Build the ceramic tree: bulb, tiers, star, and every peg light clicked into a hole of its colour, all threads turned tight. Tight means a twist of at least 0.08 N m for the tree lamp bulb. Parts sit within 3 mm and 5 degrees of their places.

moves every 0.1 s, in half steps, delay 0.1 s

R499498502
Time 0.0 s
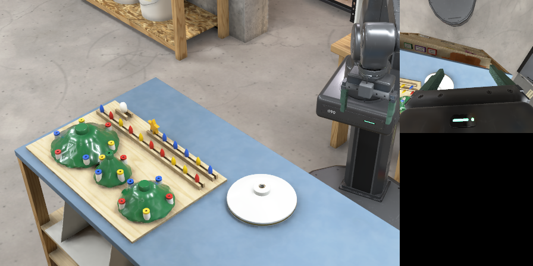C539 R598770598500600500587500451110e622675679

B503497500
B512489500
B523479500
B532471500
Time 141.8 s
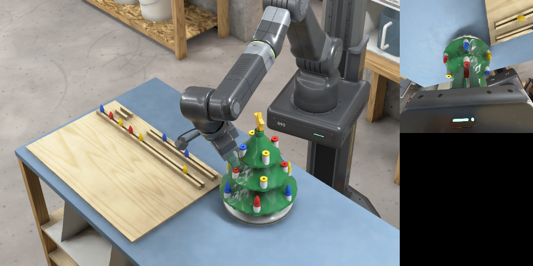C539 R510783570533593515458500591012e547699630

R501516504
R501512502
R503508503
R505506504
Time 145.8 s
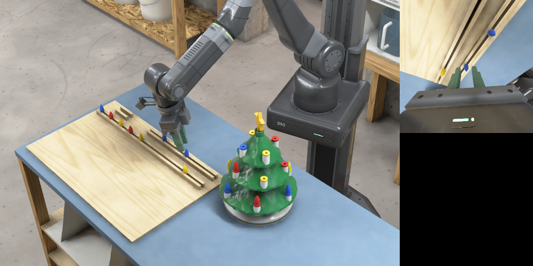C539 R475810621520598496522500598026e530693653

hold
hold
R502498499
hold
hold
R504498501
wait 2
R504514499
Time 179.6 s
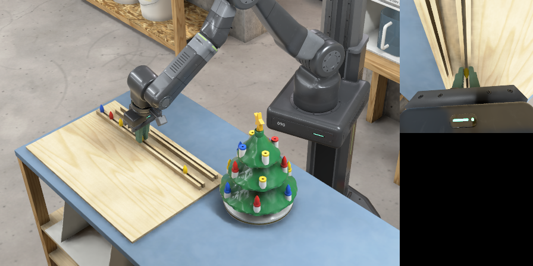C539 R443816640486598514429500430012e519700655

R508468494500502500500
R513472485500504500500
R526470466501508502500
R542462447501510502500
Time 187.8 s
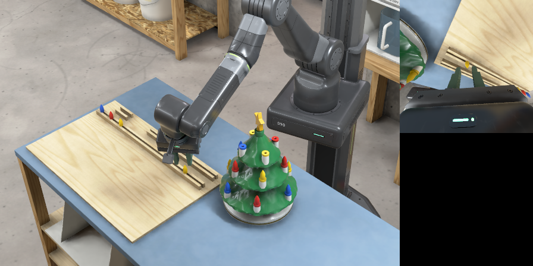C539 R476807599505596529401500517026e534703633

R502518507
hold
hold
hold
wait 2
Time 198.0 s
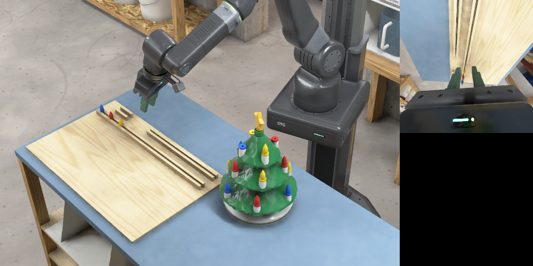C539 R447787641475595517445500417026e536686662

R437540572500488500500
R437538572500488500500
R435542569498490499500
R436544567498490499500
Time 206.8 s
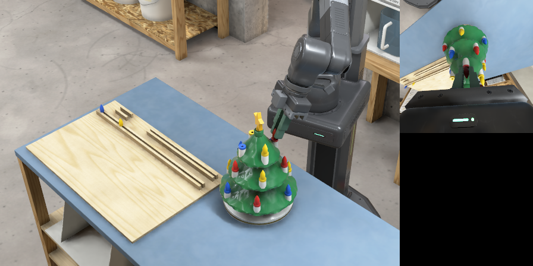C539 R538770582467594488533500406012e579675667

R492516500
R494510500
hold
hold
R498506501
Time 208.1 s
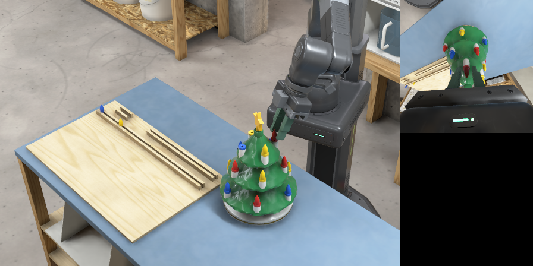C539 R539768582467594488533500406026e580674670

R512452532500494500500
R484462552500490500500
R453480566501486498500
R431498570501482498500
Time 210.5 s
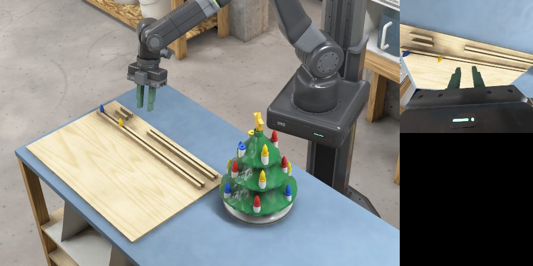C539 R442799654487595473588499453026e525689676

R425538546499486502500
R440532537500488500500
R457526528502492501500
R476520512501496502500
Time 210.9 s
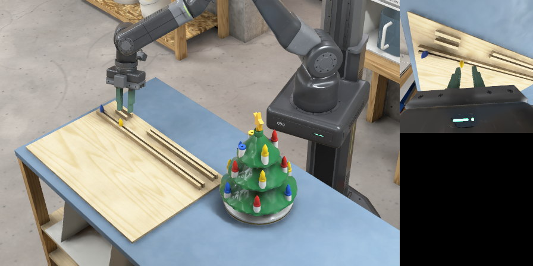C539 R428807662489596472592499462026e512698678

R492516500
R501508498
R502502499500500500500
hold
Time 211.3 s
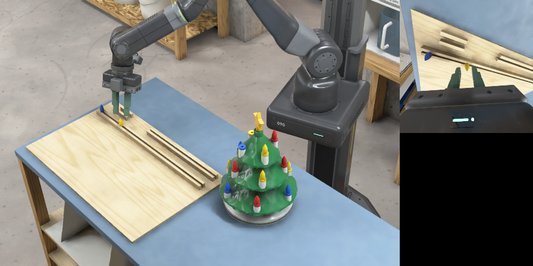C539 R426810662489595472593500462026e510700678

hold
R504498501
hold
R504498501
R506498500
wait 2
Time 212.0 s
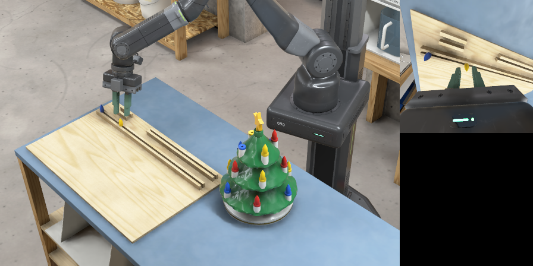C539 R427810662489596473593500462026e510700678

hold
R499512498
R498526493
R498532491
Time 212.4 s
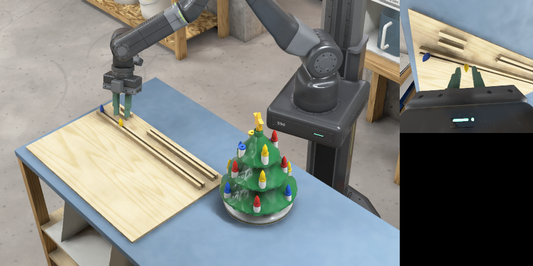C539 R426813662489596473593500462026e508702677

R500528492
R502518494
hold
hold
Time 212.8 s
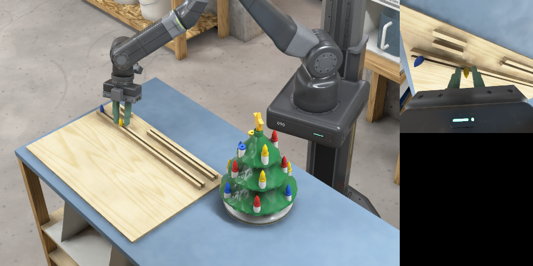C539 R426817660489596473593500462026e506704676

R502496501500500500474
hold
hold
hold
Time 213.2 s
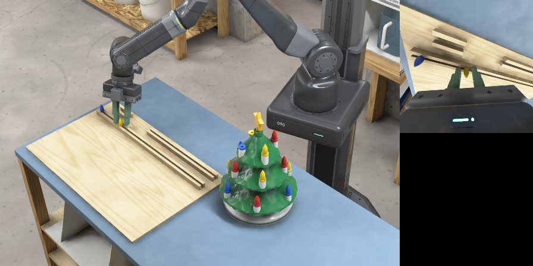C539 R426817660489596473593500462026e506704676

hold
hold
R502496501
R502484501
R504472501
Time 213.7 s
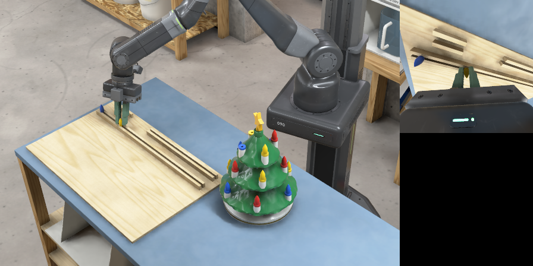C539 R426817660489596473593500462012e507703676

R509472498499498502500
R515476492500496500500
R531472479500494500500
R551466466500490500500
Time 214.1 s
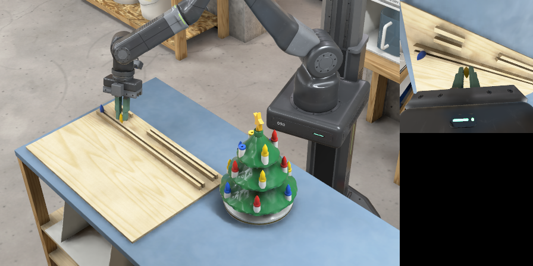C539 R429810658490595472594500465012e511699676

R569460455500486500500
R576458449498484499500
R579456445498484499500
R579456445498482499500
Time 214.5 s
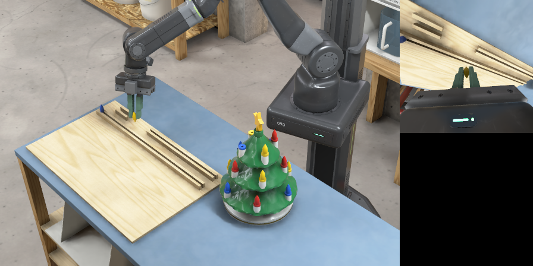C539 R443802648492595471597500474012e524690673

R579458445498482499500
R579458445498484499500
R579458445498484499500
R579458445498482499500
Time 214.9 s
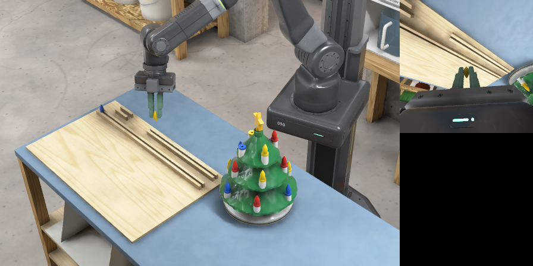C539 R460793636496595469599500487012e539683671

R579458445498482499500
R581458446496482499500
R581460446496484499500
R579460445498484499500
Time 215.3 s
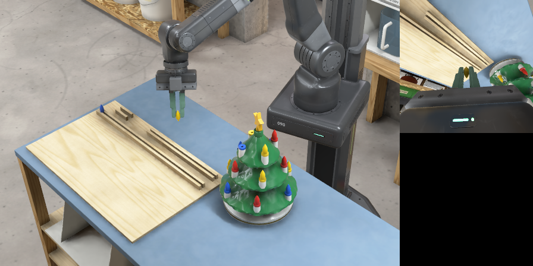C539 R477784624500594467600500501012e552678672

R579460445498482499500
R581460446498482499500
R581462446498482499500
R579462445498482499500
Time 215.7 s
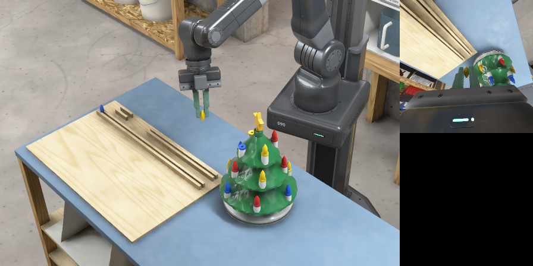C539 R495776611504594467599500514012e563675674

R579462445498484499500
R578462445498484499500
R575464448498484499500
R567470452499486498500
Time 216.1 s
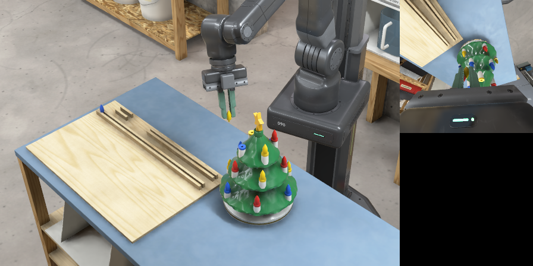C539 R512767599508594467597501526012e570673676

R552480462499490498500
R532490474498492499500
R517502482
R508512486
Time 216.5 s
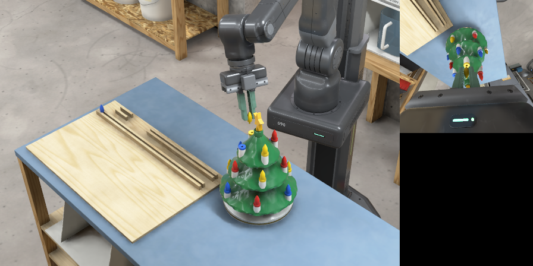C539 R522764591511594467594500533012e572673676

R505510491
hold
hold
hold
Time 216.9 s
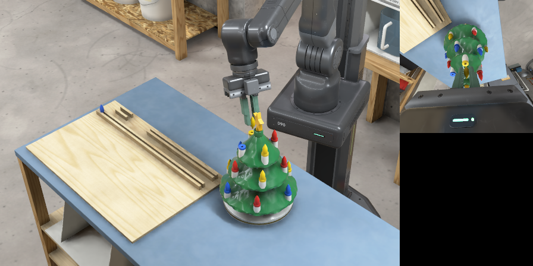C539 R523766589512594467594500533012e571674674

hold
hold
R498500501
hold
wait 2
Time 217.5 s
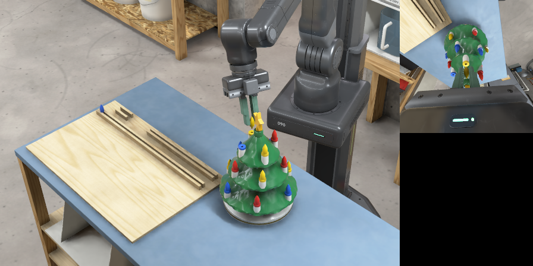C539 R523766589512594467594500533012e571674674

R500508500
R501516498
R501516498
R501512498
R502508499
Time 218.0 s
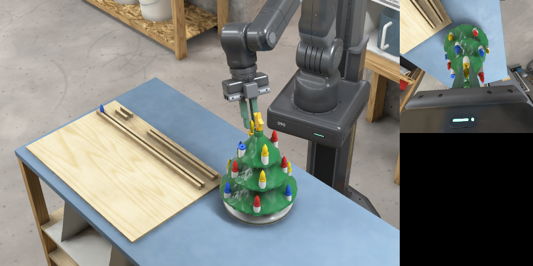C539 R522769589512594467594500533012e570674673

R502508499
R503510497
R504512495
R504514495
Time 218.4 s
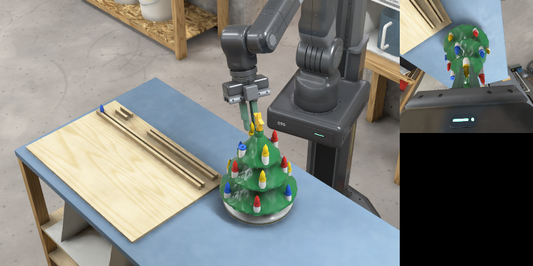C539 R523770588511594466594500533012e570674672

R504516493
hold
hold
R501504498
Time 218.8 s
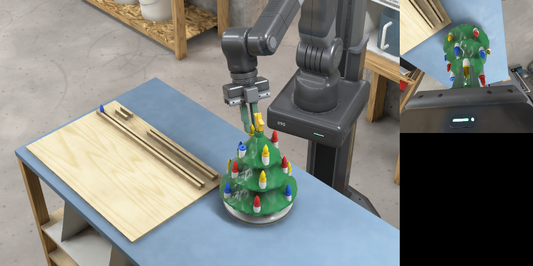C539 R523771588511594467594501533012e570674671

R499500502500500500514
R499498502
hold
hold
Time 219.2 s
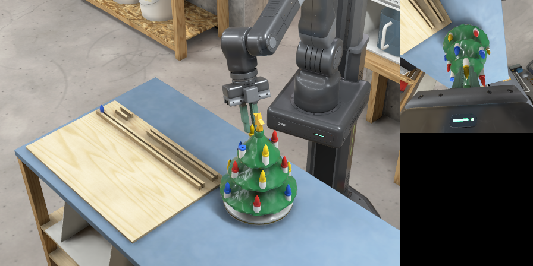C539 R523771588511594467594500533013e570674671

hold
hold
R501496502
R499486510
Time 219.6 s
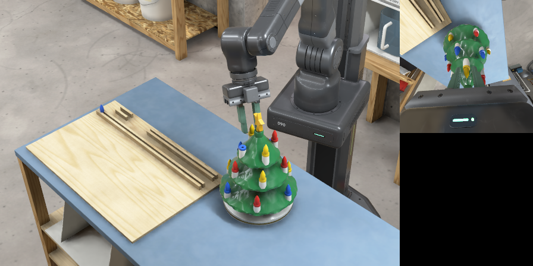C539 R523771588511594467594500533026e570674672

R495476519
R484474527500498500500
R472480534500496500500
R452492547500492500500
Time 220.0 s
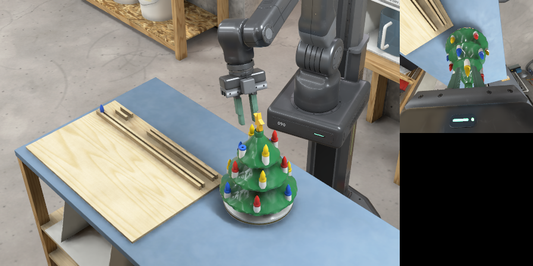C539 R519766594512594467594500535026e571674675

R434502559502488501500
R422510564502488501500
R420516565502486501500
R420518565502486501500
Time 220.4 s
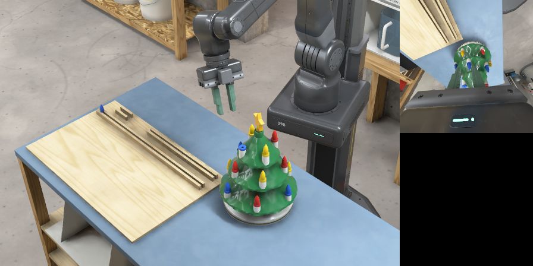C539 R503768607515594469590500544026e564675674

R418520563500486500500
R418520563500486500500
R418522563502484501500
R420522563501484502500
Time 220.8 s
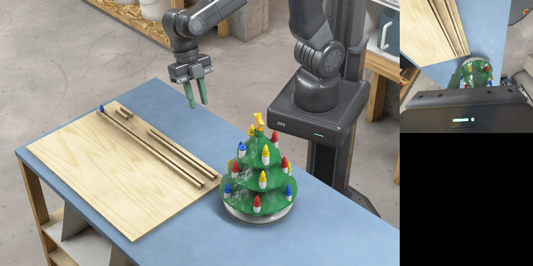C539 R484772621519594471584500554026e551678672

R421522561501486502500
R421522561503486503500
R419524561503486503500
R419524561501486502500
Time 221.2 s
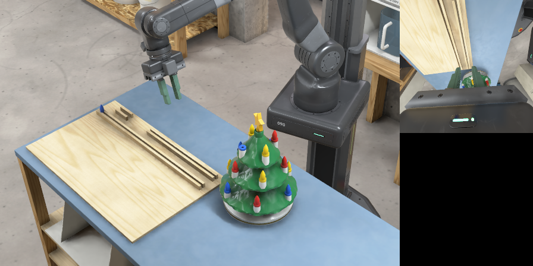C539 R466778635521594474578500563026e536684671

R420526563503486503500
R423526562503486503500
R423526562501486502500
R421526561501488502500
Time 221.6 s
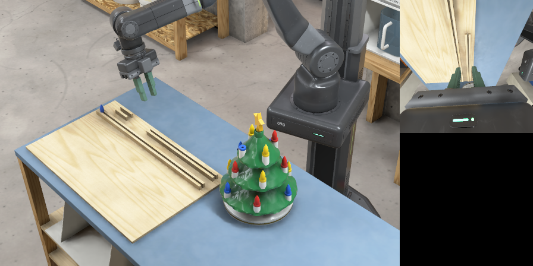C539 R447784648522595478570500571026e520693673

R421528561502488501500
R423530562502486501500
R423530560499486502500
R423532560499488502500
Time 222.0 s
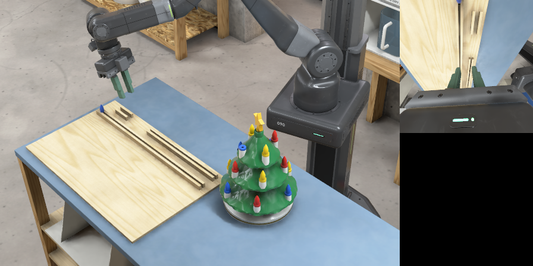C539 R429790662524595481562500578026e504706676

R425534562501488502500
R425538560501488502500
R429540555499488502500
R439546549500488500500
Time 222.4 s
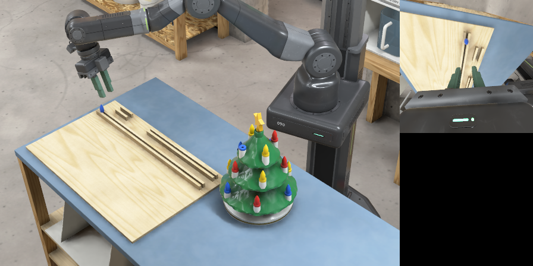C539 R412799675525595483555500584026e489725680

R454548539502490501500
R478542519
R499532504
R506516500499500502500
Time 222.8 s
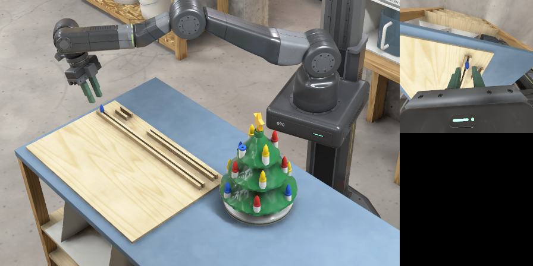C539 R405809680526595485551499586026e482738682

hold
hold
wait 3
R506496500
hold
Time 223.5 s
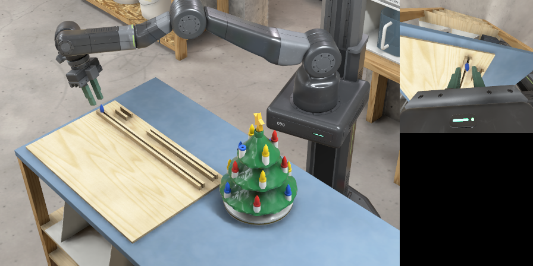C539 R406809680525596485551500586026e483737682

hold
hold
R506514500
R511528497
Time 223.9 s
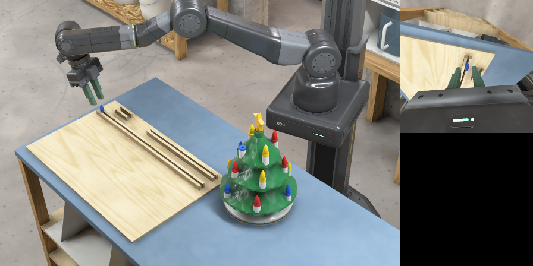C539 R406810680525596485551500586026e483737682

R514534495
R511530497
R508518500
hold
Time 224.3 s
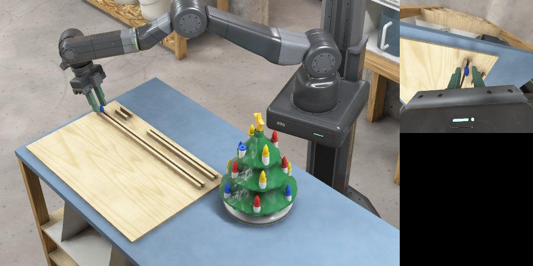C539 R408817679526596485551500586026e483736682

R502498501
R502498501500500500474
hold
hold
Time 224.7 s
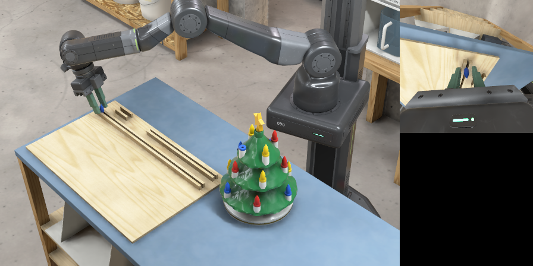C539 R408817679526596485551500586026e483737682

hold
hold
hold
R502496501
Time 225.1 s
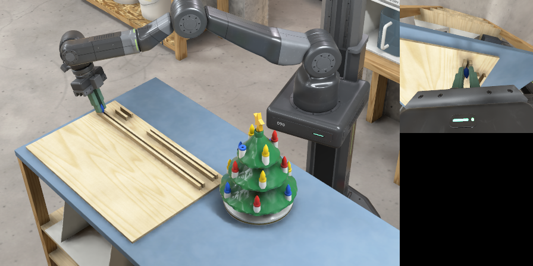C539 R408817679526596485551500586012e483737682

R502484501
R504472499
R510470494
R518476486500496500500
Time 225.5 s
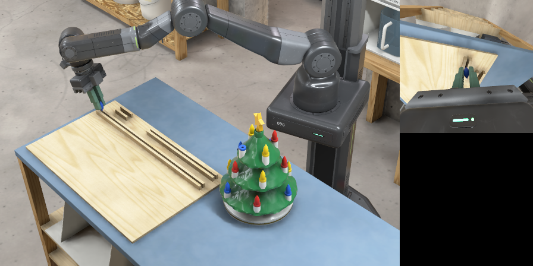C539 R409812678526596485551500586012e484734681

R533474470500492500500
R550470454498488499500
R563464438498486499500
R571462430500484500500
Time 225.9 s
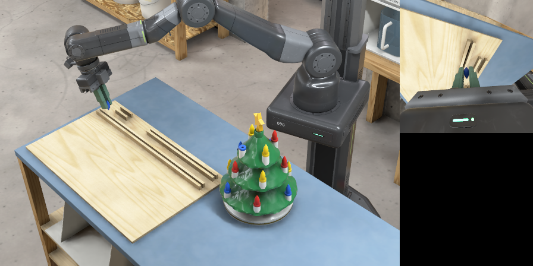C539 R420806667527595487542500591012e491722676

R574462429500482500500
R574462429501482498500
R572464429499484498500
R572464429498484499500
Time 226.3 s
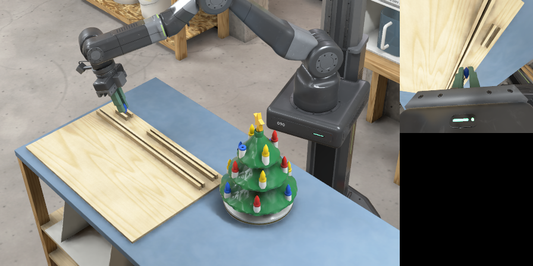C539 R434799652529595490531500595012e503709668

R574464429500484500500
R574464427501482498500
R574464429499482498500
R574466429499484498500
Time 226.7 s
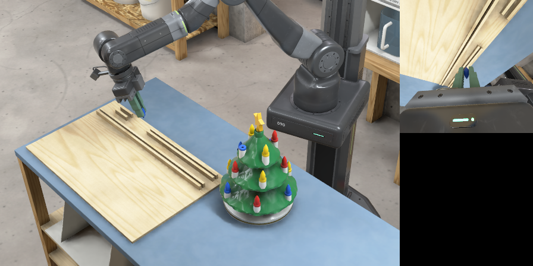C539 R450792636530595494518500598012e515700661

R574464429499484496500
R574464427499482496500
R574466427499482498500
R574466429501484498500
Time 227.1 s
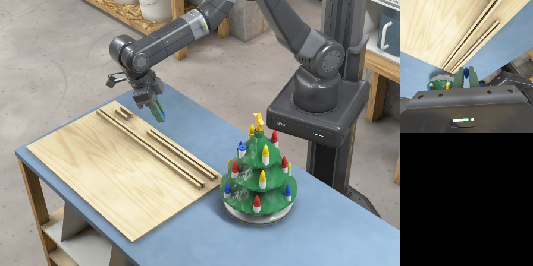C539 R466784620533594498505500600012e526695655

R574464429501484498500
R574466429499484498500
R574466429499484498500
R572466429500482500500
